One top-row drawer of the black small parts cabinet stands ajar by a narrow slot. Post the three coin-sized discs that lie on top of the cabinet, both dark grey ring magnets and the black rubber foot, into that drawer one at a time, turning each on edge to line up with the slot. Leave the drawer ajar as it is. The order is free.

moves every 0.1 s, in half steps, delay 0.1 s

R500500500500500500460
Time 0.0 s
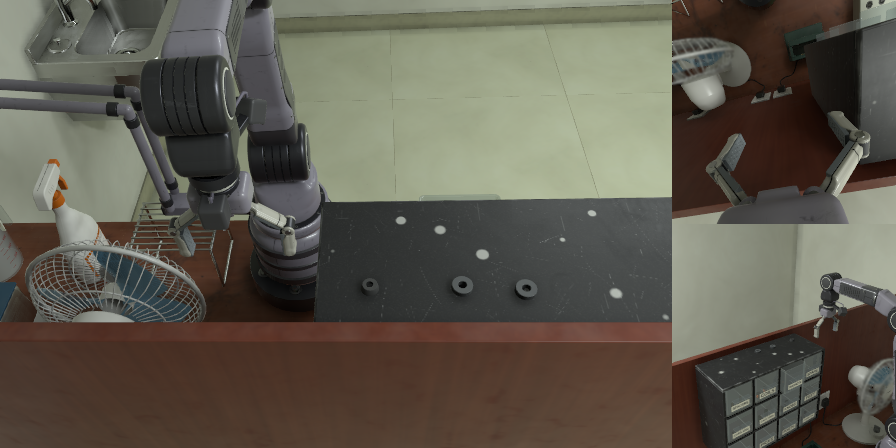C551 R465620340500600500600500496092

R500496500500506496460
R500492500501514490460
R503486498503522482460
R510480496504528479460
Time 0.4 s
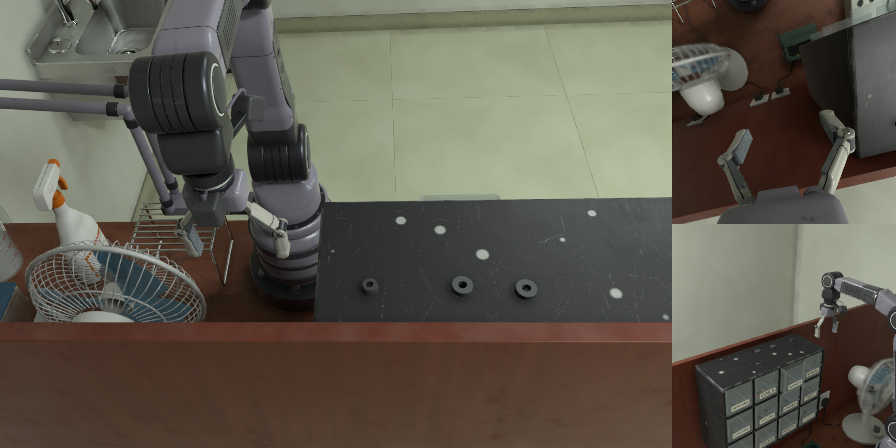C551 R466619340505600500599495489074

R518478496505530478466
R526478493507530477500
R534482491509530476500
R540484489509530476500
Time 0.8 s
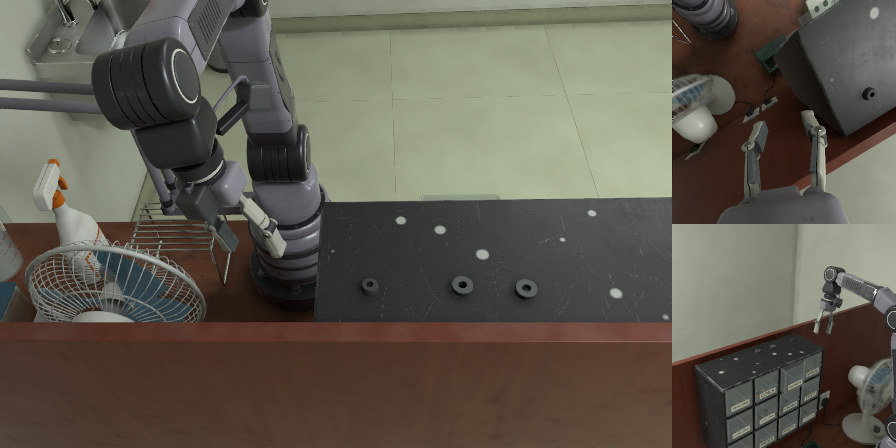C551 R470614339522597501592479467038

R548486490510528478500
R551490487512528478500
R555492487514528477500
R557492486514528477500
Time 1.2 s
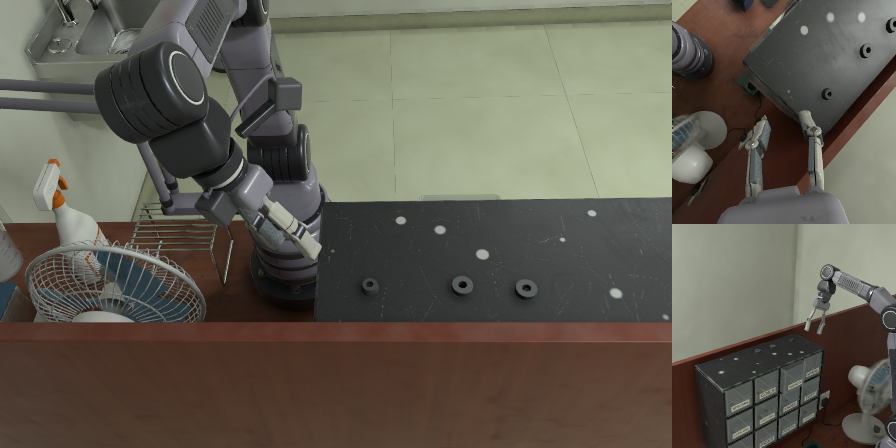C551 R481611336539592502578468446036

R559494485515528479500
R562496486517528478500
R560498487519528477500
R559498485520526479500
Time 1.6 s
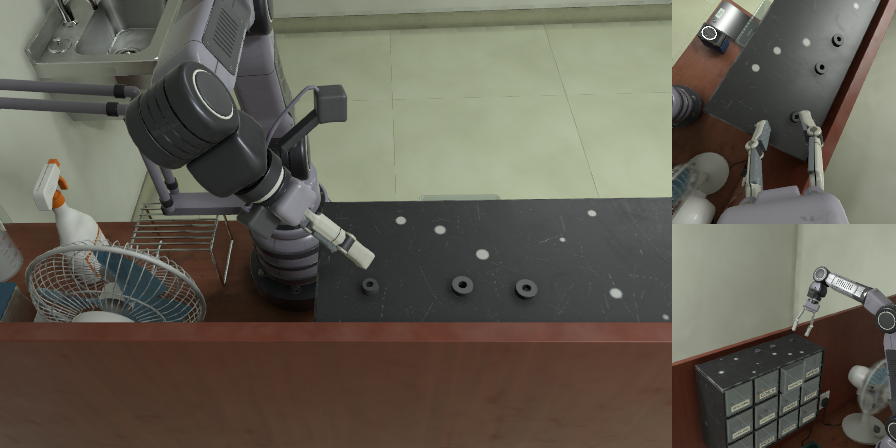C551 R494610333554584503558465427036

R557500486521526480500
R555500487521524480500
R551500487522524479500
R547502488522524479500
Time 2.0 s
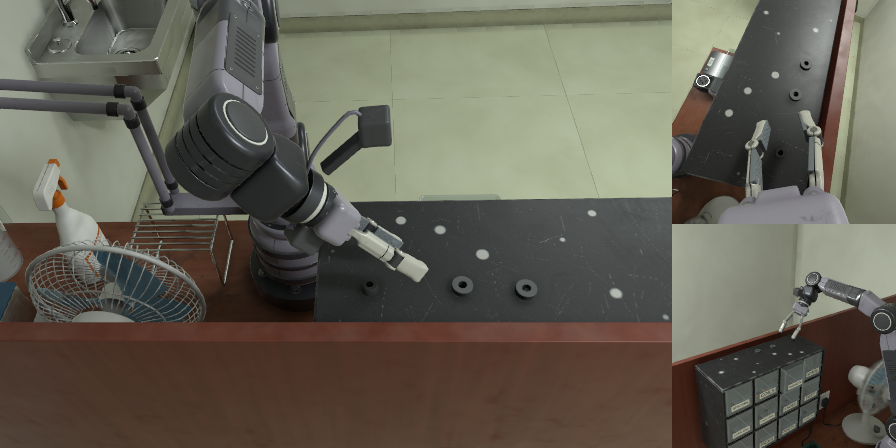C551 R506610330567574504538470412036

R539504488523524481500
R533504489525522480500
R526504493525520480500
R518504496526520482500
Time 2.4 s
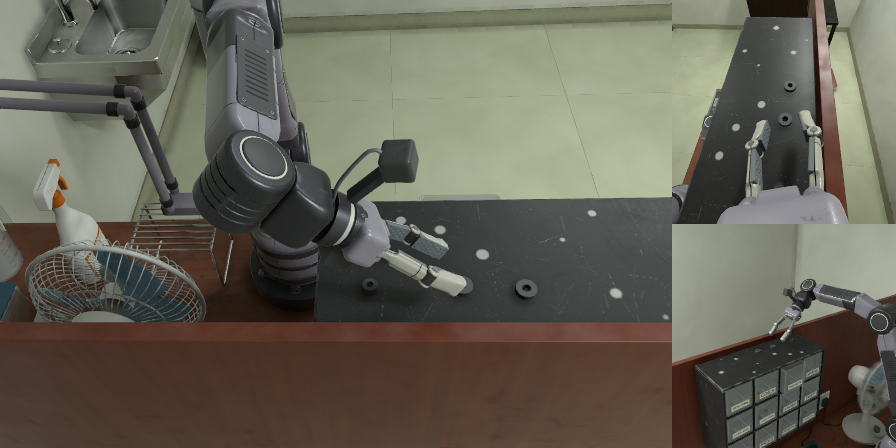C551 R515611328579562504518483403036

R511504495524518483500
R502504496521516485500
R499502498514510489500
hold
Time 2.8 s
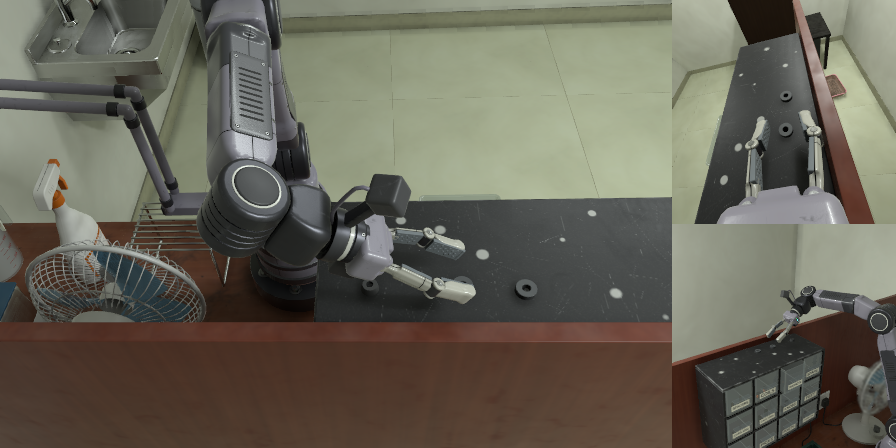C551 R517612327586551503505499400036

hold
R504514502499500503500
R506526506
R503524505
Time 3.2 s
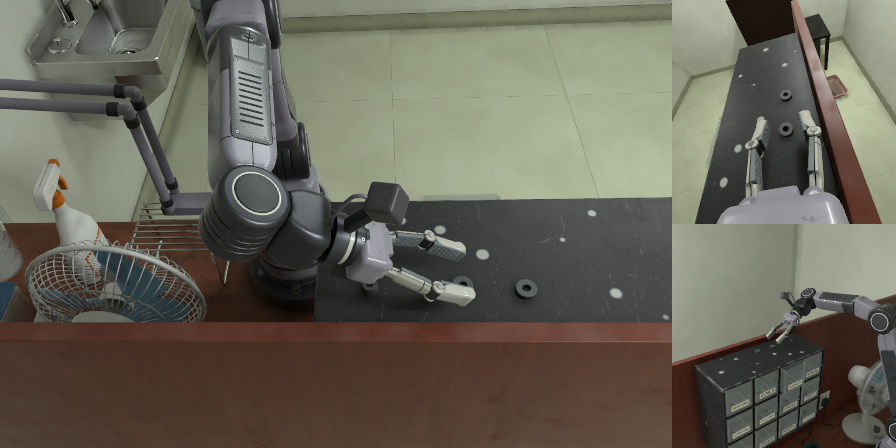C551 R517613327586550504504500400036

R501518502
R501512502
R500508500
R500504500
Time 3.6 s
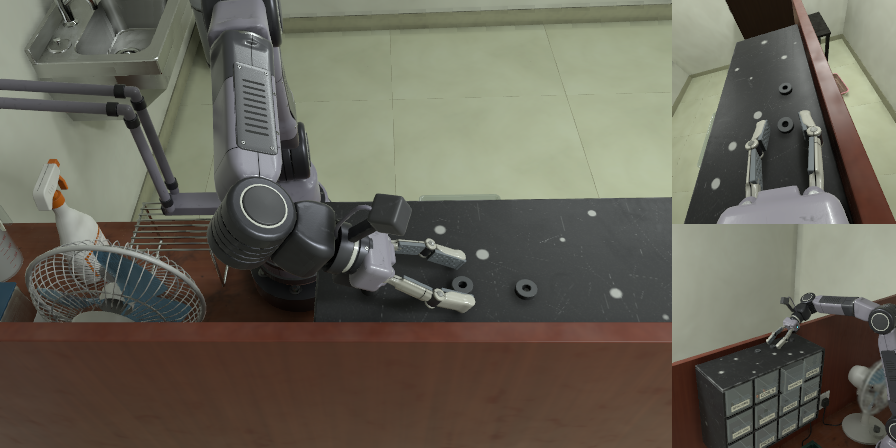C551 R518617328586550503504500400036

hold
R500502500
R500502500500500500464
R500500500
hold
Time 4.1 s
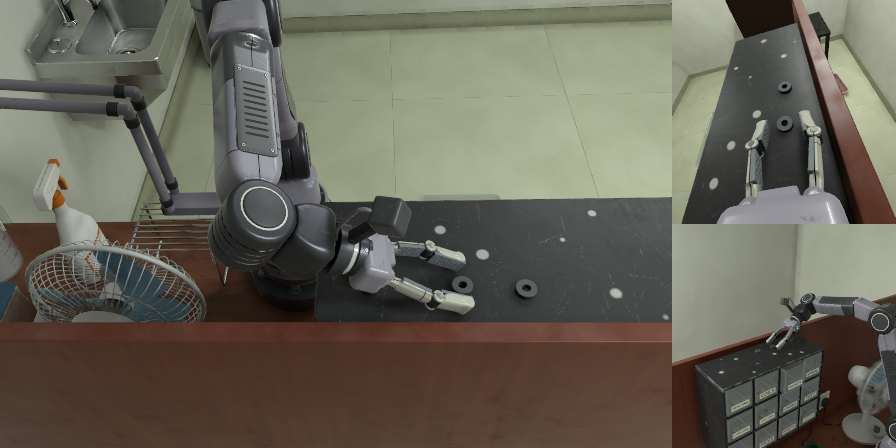C551 R518618328586550503504500400034

hold
hold
hold
hold
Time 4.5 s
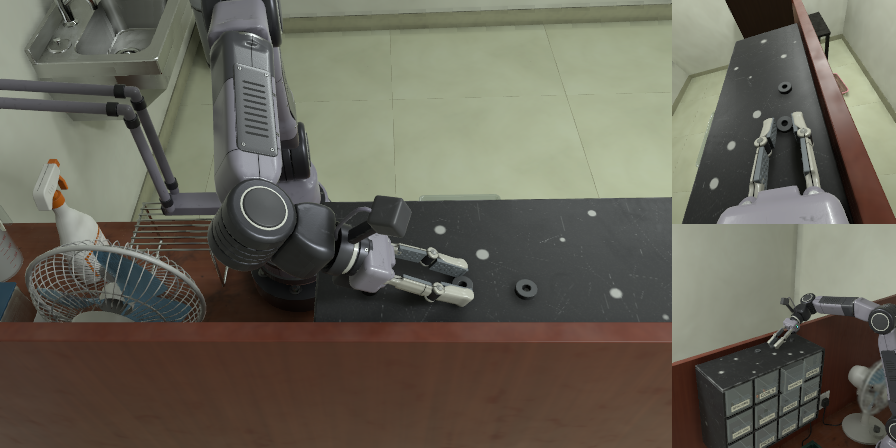C551 R518618328586550503504500400019

hold
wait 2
R500498500497494507500
R503494501492488514500
R504488502488482519500
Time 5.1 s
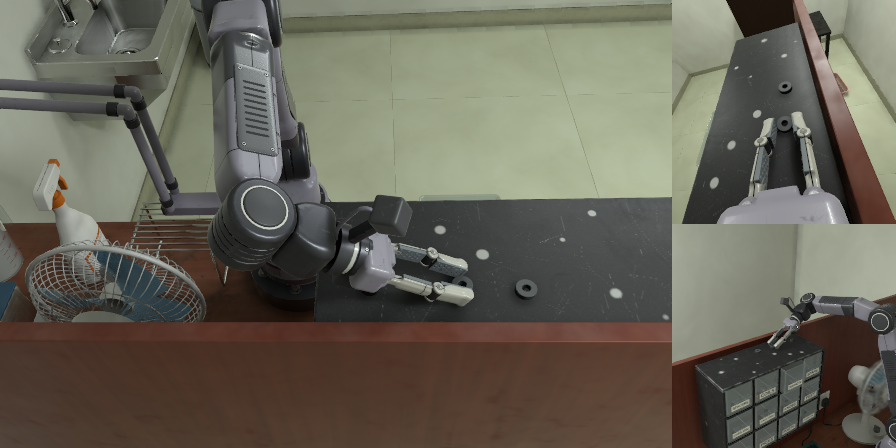C551 R517618328586551504504500400019

R505484504486478523500
R505484509485476526500
R506484513484476524500
R505486516484476524500
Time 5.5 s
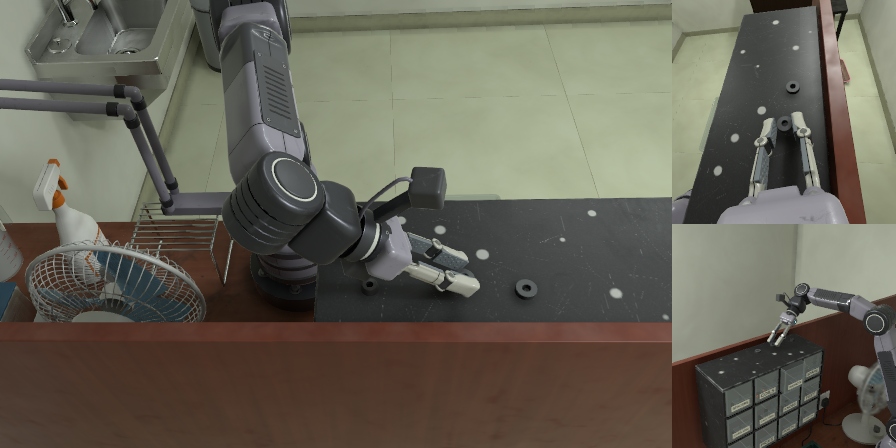C551 R518615329574567511522492403019

R507490519482474525500
R507490524481474523500
R506492525480476521500
R507492526480476521500
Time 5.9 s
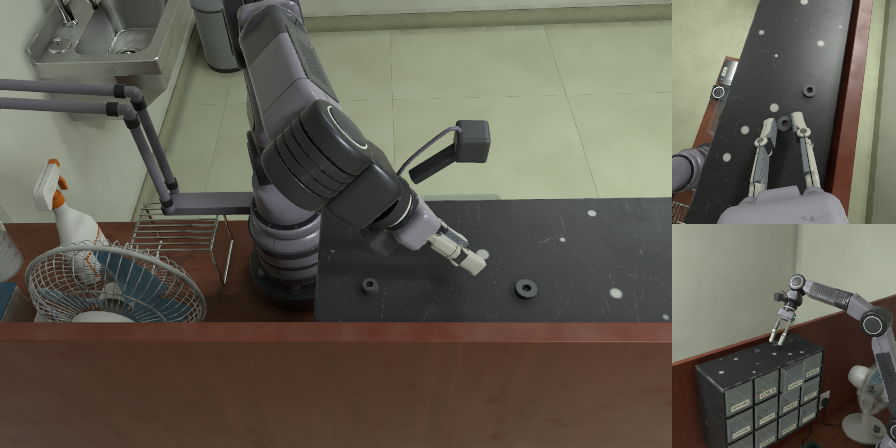C551 R519612332560579513539486409019

R508494528481476523500
R507494531480476521500
R507496534480476521500
R508498532480476521500
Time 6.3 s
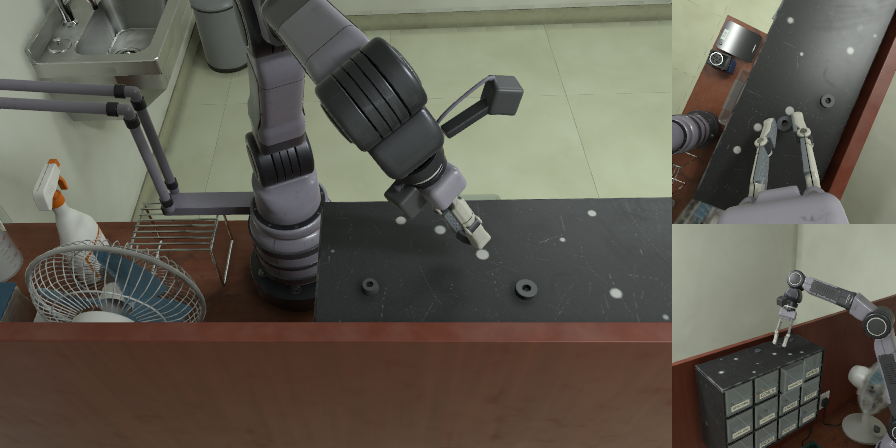C551 R521611339541591509560481422019

R508498532479476520500
R507498534479476520500
R507500534479476520500
R506502532478476518500
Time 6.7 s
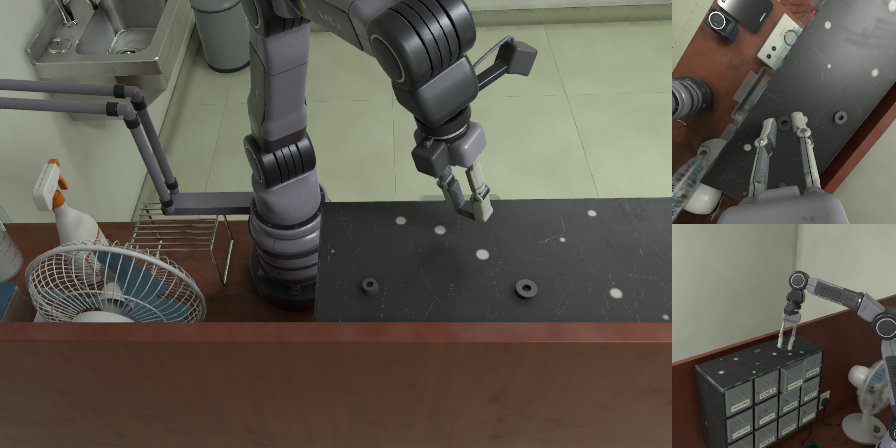C551 R523610346525597501576481437019

R506502532478476518500
R504502530477476519500
R505502527477476519500
R504504526477476516500
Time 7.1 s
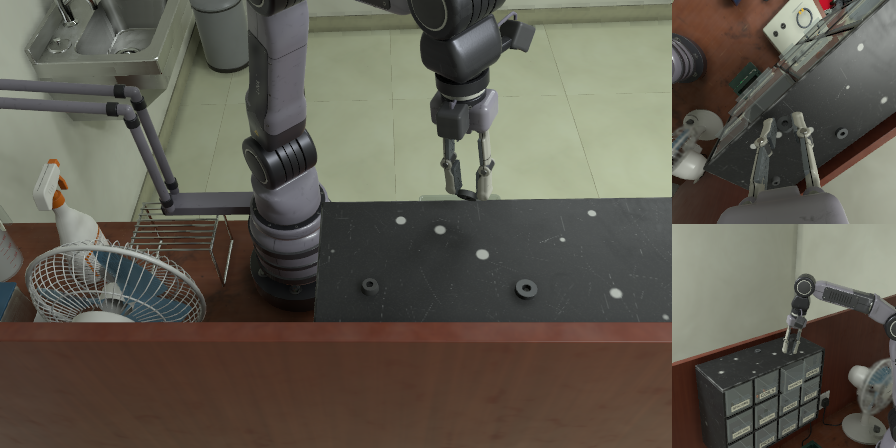C551 R524611353512598487588483456019

R503504524477478516500
R504506521476478517500
R504506518476476517500
R502508515474476516500
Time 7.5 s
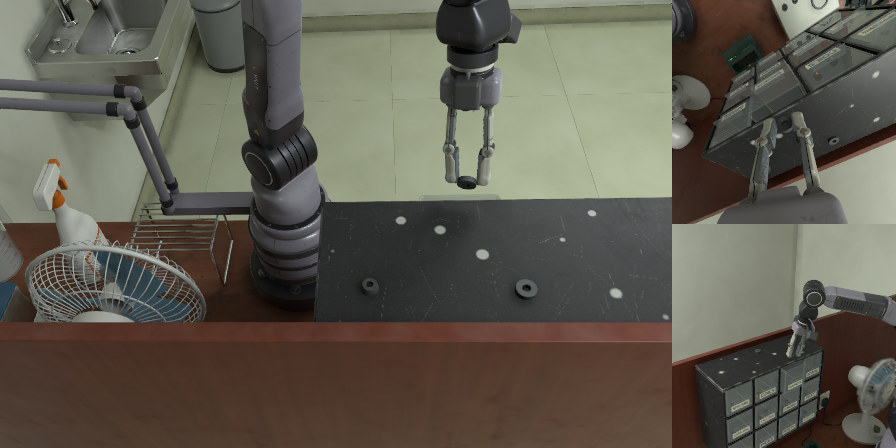C551 R524611358504596473595488472019

R500508512474478516500
R500506507478482514500
R500504504483486510500
R499502503491492505500
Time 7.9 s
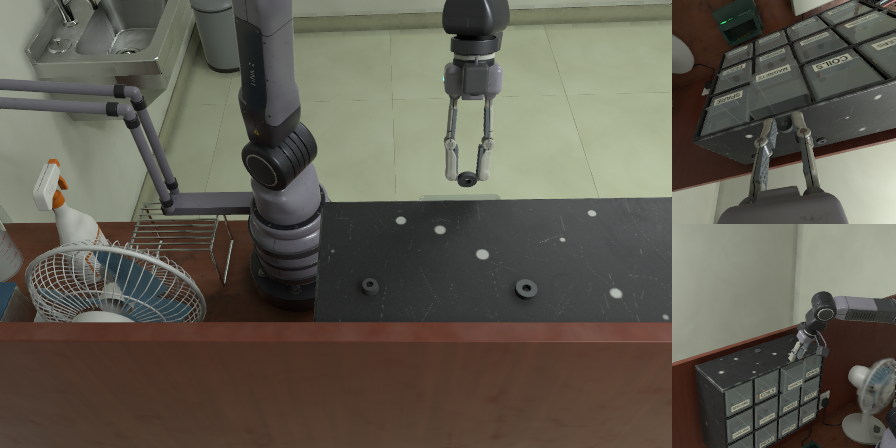C551 R525613361498589454600498491019

hold
hold
R495510496499500498500
R491518494
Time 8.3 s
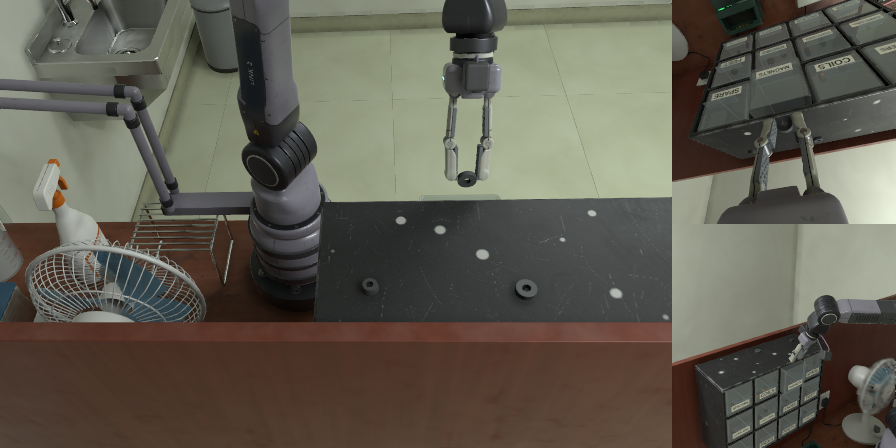C551 R525614361498587450600500495019

R493518497
R497516499
R500512500
R500510500
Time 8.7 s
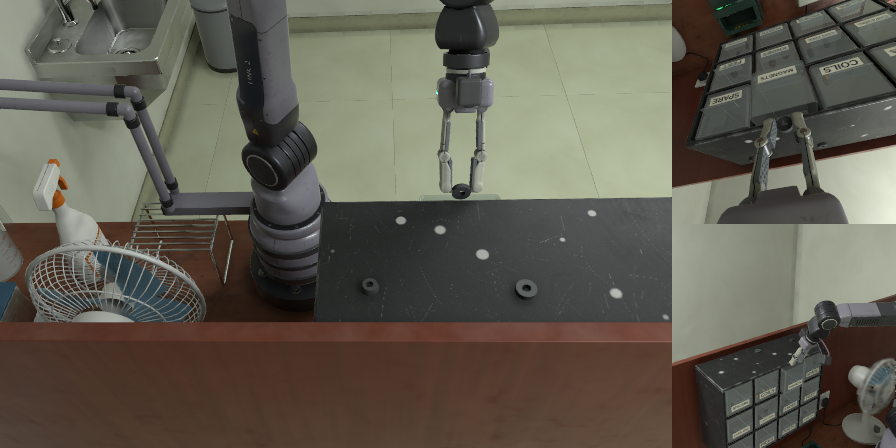C551 R524618360498587450600499495019

R500508500
R500504500500500500517
hold
hold
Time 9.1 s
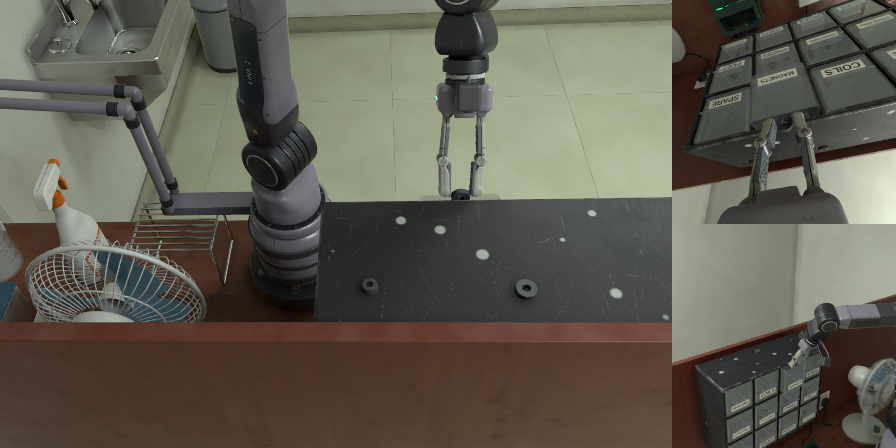C551 R524619360498587450600499495023

hold
hold
hold
hold
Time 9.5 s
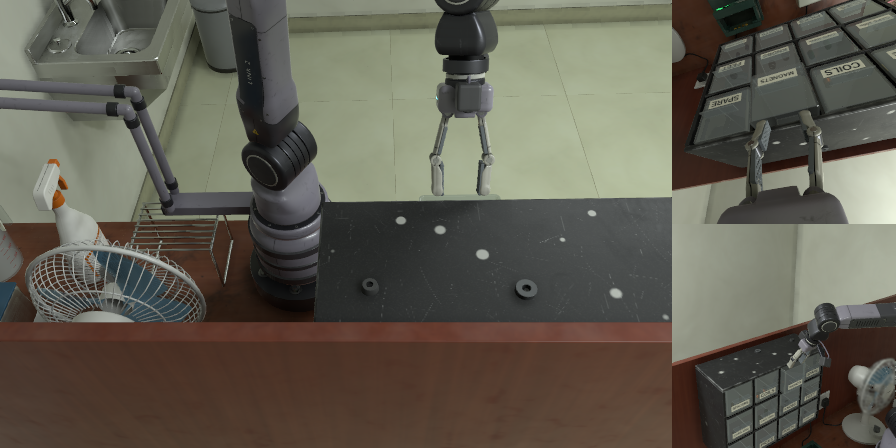C551 R524619360498587450600499495036

R500498500507506496500
R501494497514512492500
R501492494519516486500
R502490492523520481500
R503488486523522481500
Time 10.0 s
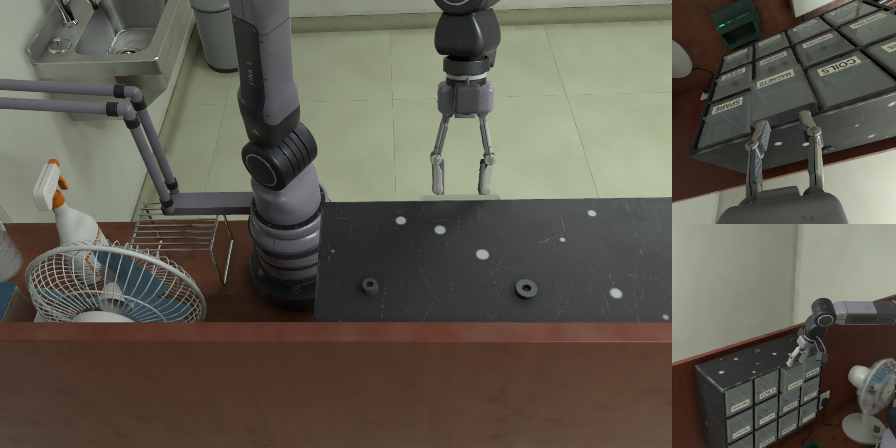C551 R524618360500591458599494487036

R506488482523522481500
R506490480523522481500
R507490477523522481500
R508492474523522481500
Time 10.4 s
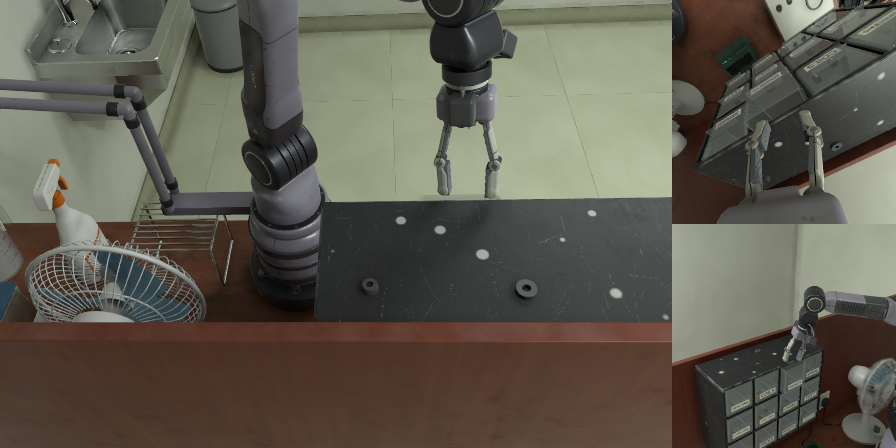C551 R525615356509596474594483469036

R509494473523522481500
R508494471522522479500
R509496469522524479500
R510496466522524479500
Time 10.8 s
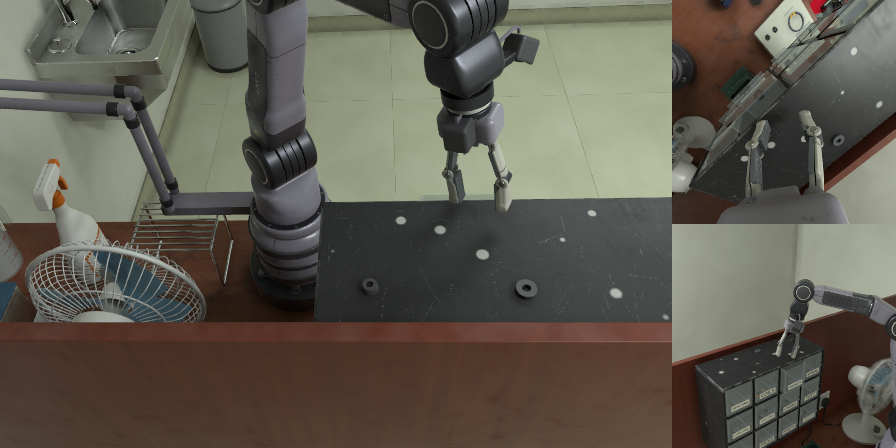C551 R527614350520597489584477451036

R510496466521522480500
R510498466521522480500
R511500468522524479500
R510500466522524479500
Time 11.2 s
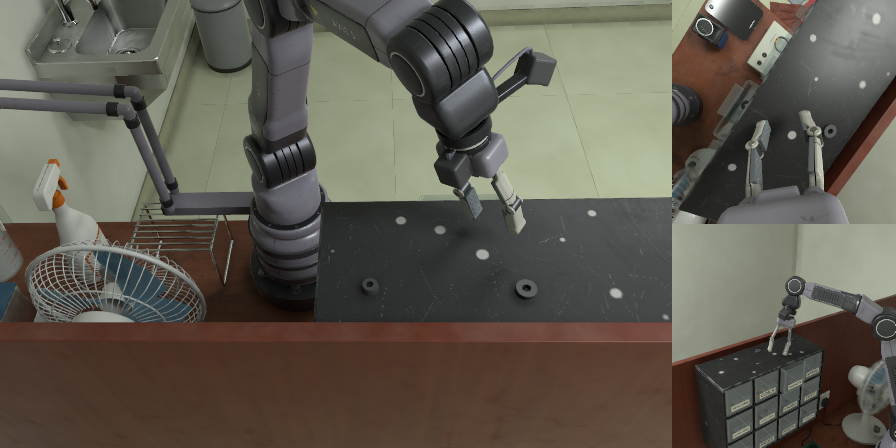C551 R529613343534594500570475433036

R508498467520522479500
R509500469520522479500
R507500470520524479500
R507502470521524477500
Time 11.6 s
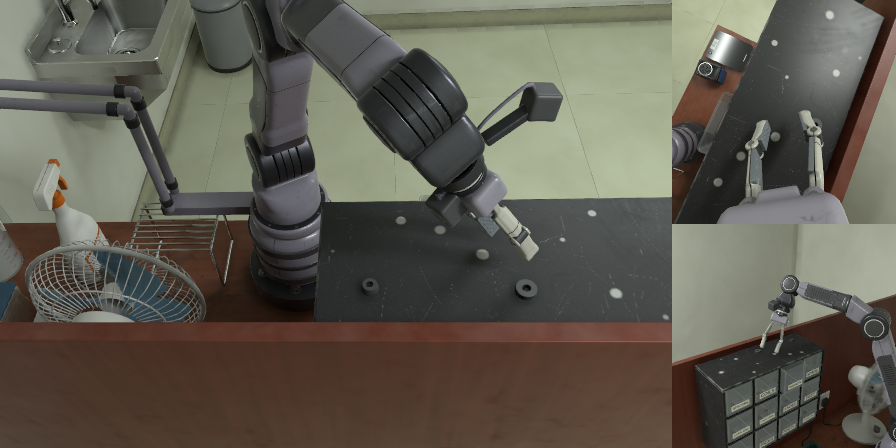C551 R531613336550586508553477418036

R507502472521524477500
R506504475520524479500
R504504479519522477500
R503504482519522477500
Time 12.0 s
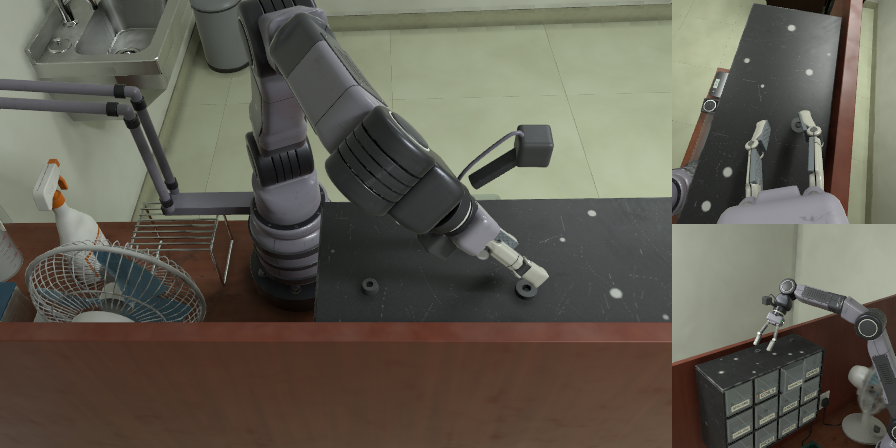C551 R532613330565575510534483407036

R501504483519522477500
R500504488518522475500
R498504492518522475500
R498504497515520479500
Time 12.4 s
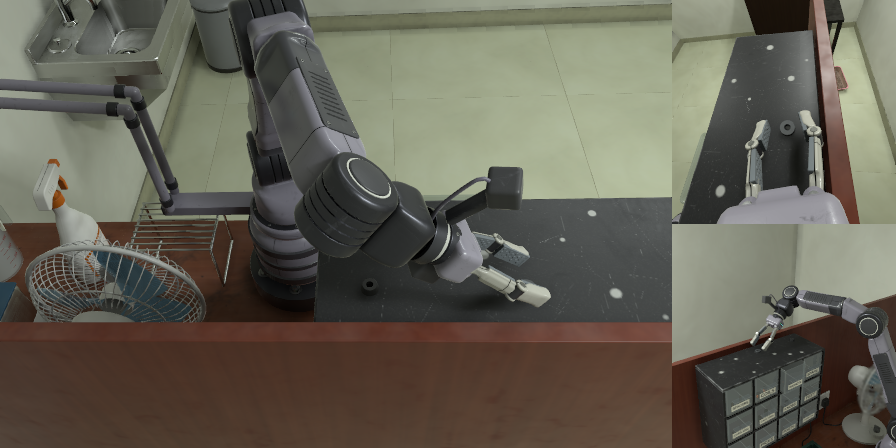C551 R533614326579560508515492402036

R499502498512516485500
R499500498506508491500
hold
R500502500
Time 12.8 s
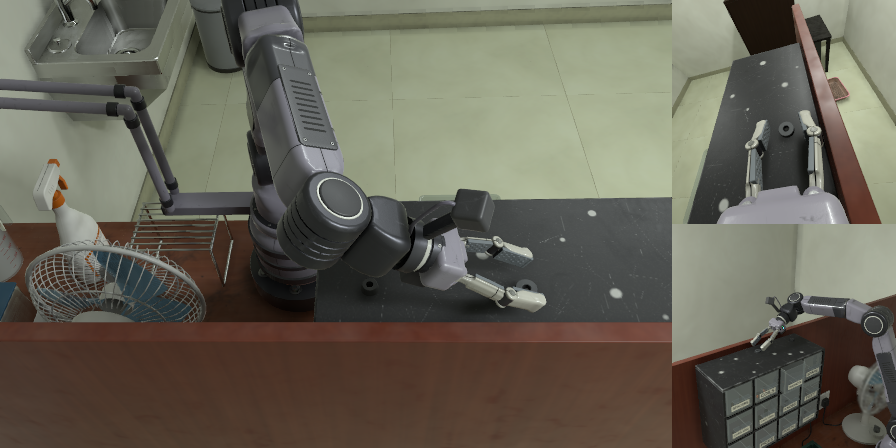C551 R532615326587550503504500400036

hold
hold
R499506503
R499512503
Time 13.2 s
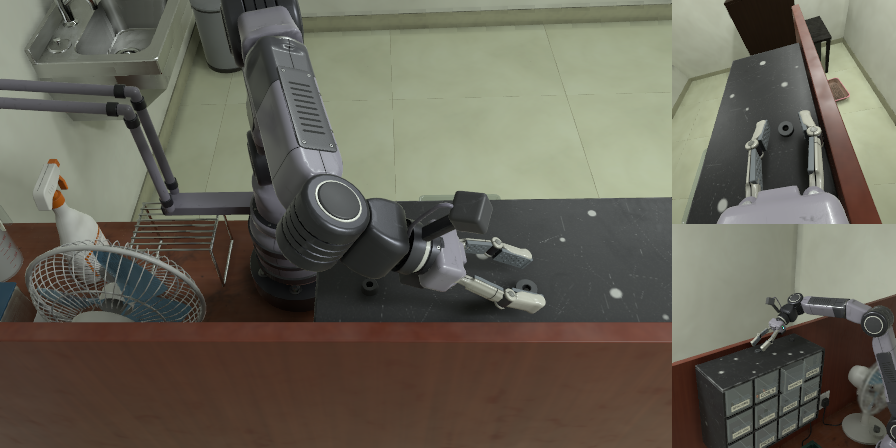C551 R532615326587550503504500400036

R499512503
R500508500
R500506500
hold
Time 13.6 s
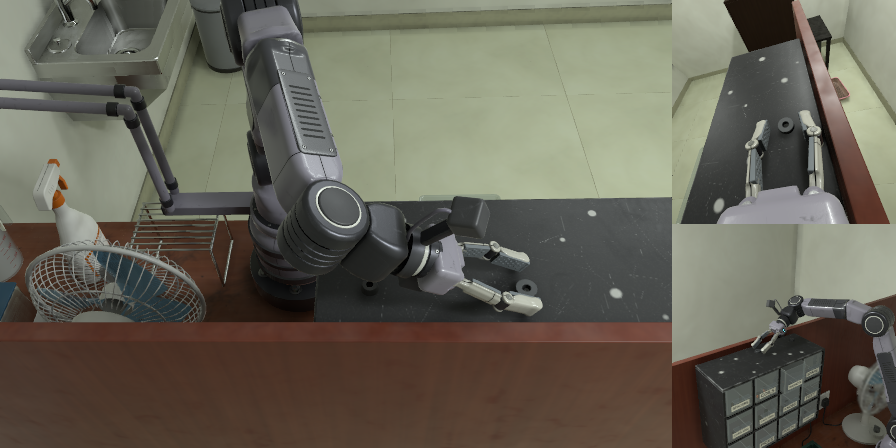C551 R532617326587550503504500400036

hold
R500500500499500503464
hold
R500500500500500500500
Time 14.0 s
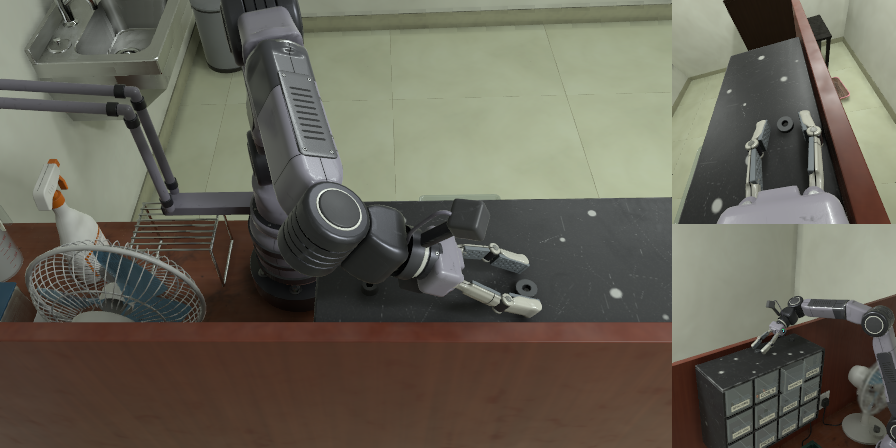C551 R532618326586550503504500400034

hold
hold
hold
hold
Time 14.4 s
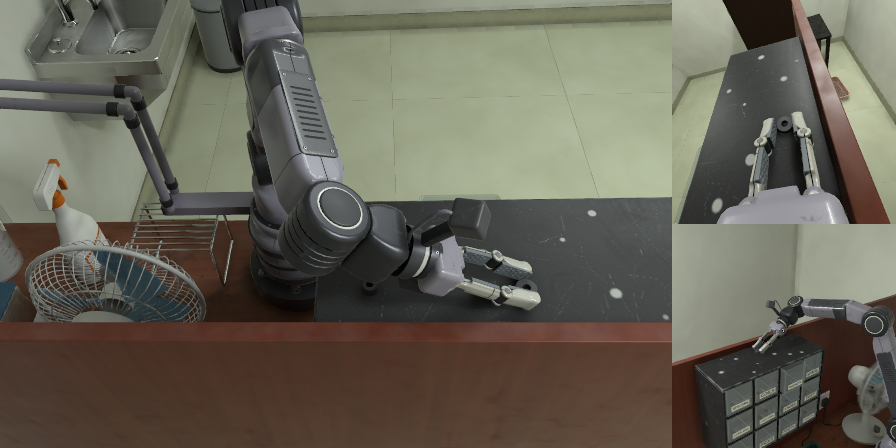C551 R532617326586550503504500400019

hold
R501496502495494508500
R501492506490488513500
R502488511487484520500
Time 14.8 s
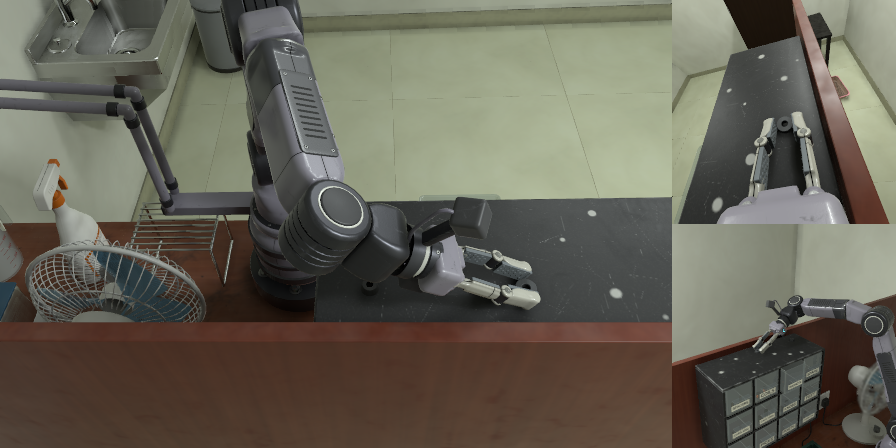C551 R532617326585552504506499400019

R502484515484480524500
R501482521482478525500
R499484522481476523500
R498486523481476523500
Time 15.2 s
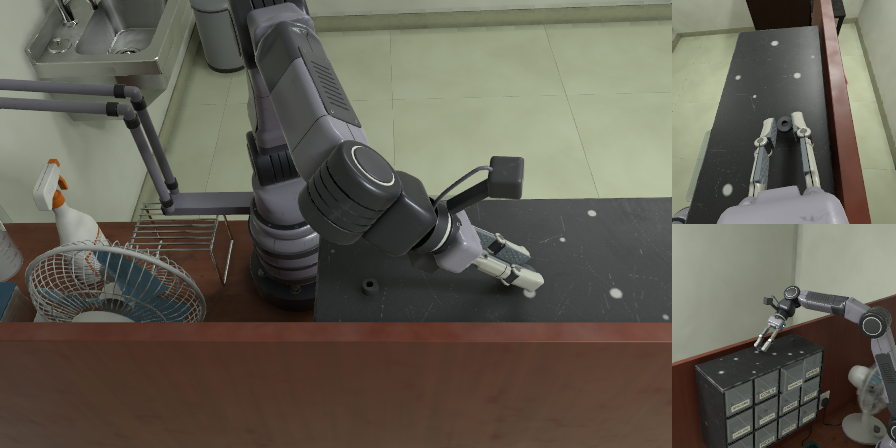C551 R533615329576565508518490402019

R497488525481478523500
R496488528481478523500
R493490528481476523500
R493492528480476521500
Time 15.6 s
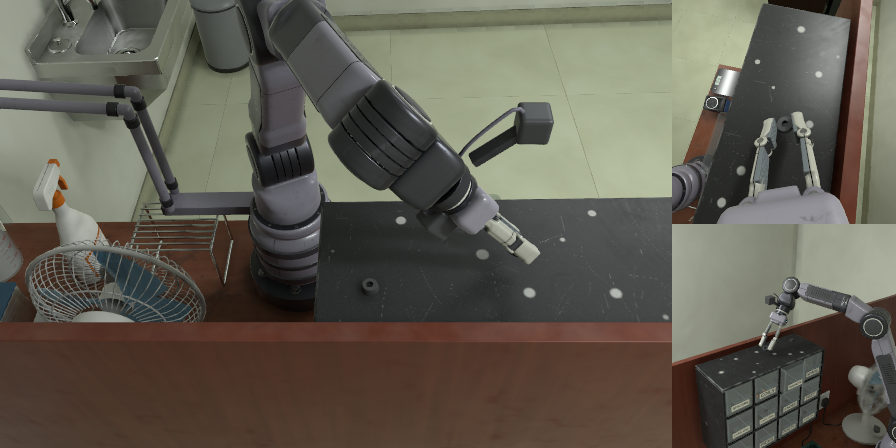C551 R532611335560580509540481410019

R492494529480478521500
R490496530480478521500
R491498531480476521500
R493500530479476523500
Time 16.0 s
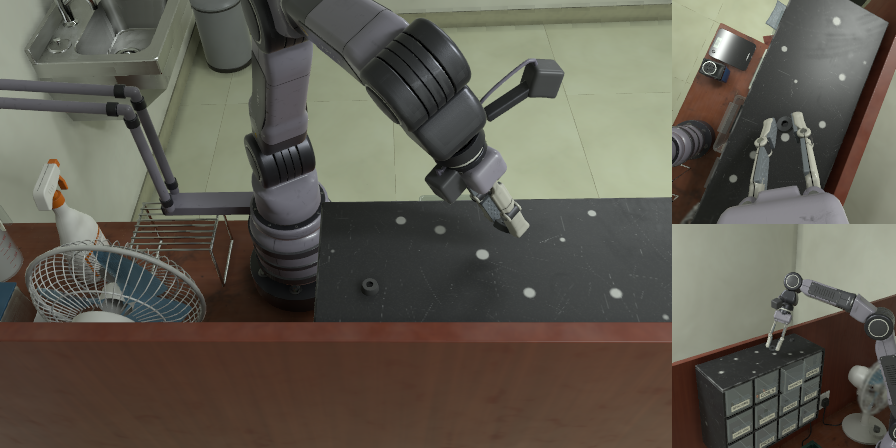C551 R530610341546589506556477420019

R492500529479476523500
R490500530479476520500
R490502530479478520500
R491504527478478521500
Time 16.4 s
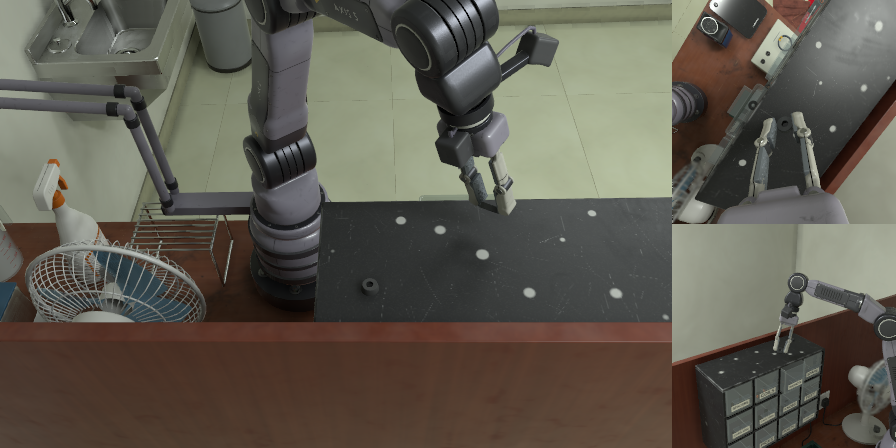C551 R528610348528596497575476438019

R491506527478476521500
R491508527478476518500
R491510524478476518500
R492512521477478519500
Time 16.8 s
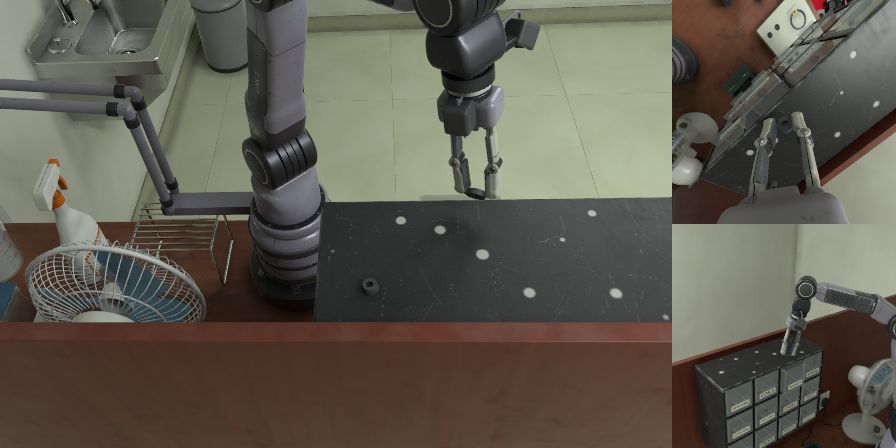C551 R526611354515598485587480456019

R494512520477478519500
R494514518477478519500
R495518515477478519500
R497520514477476519500
